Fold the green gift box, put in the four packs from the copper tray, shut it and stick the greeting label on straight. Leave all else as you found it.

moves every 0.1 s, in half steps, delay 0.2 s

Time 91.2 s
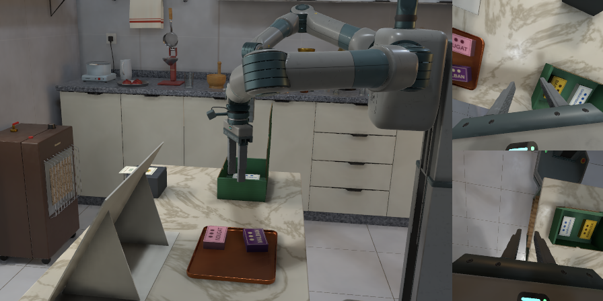C517 R528609708500600500489500401035e584510765 L512632597500600501455500589068e531539514

L471500367498436499500
L471498367499434502500
L471500367499434502500e560502422
L470506369499436502500e558500431
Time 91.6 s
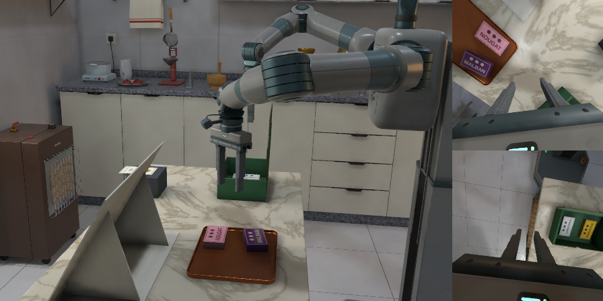C517 R528609708500600500489500401035e584510765 L506632574501600500425500566068e542540498

L470516369500436500500
L472528373500436500500
L474538381498438499500
L483530415497456500500
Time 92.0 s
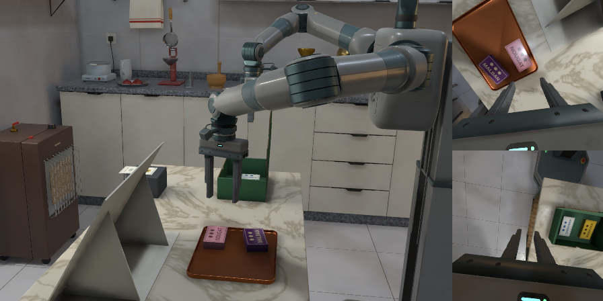C517 R528609707500600500489500401035e584510765 L501635549500600501404500529068e552541486

hold
L498502486499492502500
L500498500
hold
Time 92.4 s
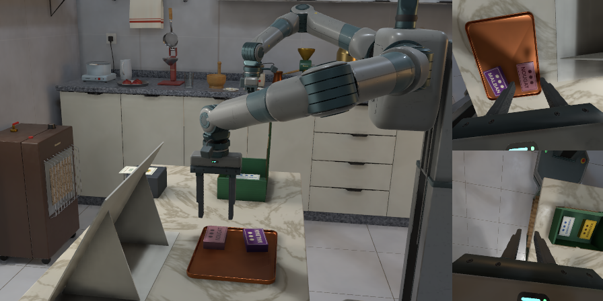C517 R528609707500600500489500401035e584510764 L498639539500600500401500510068e556543483

hold
hold
hold
L504496505
hold
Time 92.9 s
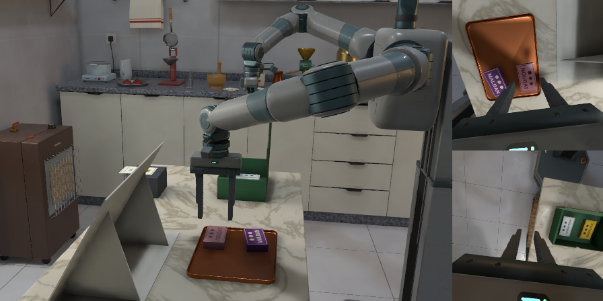C517 R528609707500600500489500401035e583510764 L498639539500600500400500510068e556543483

hold
L502498501
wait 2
L503532500500498500500
L502562497
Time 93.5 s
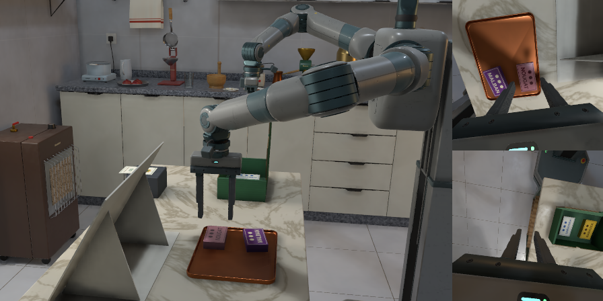C517 R528609707500600500489500401035e584510764 L498639539500600500401500510068e556543483

L502580497500496500500e481530519
L502574497
L503548500
hold
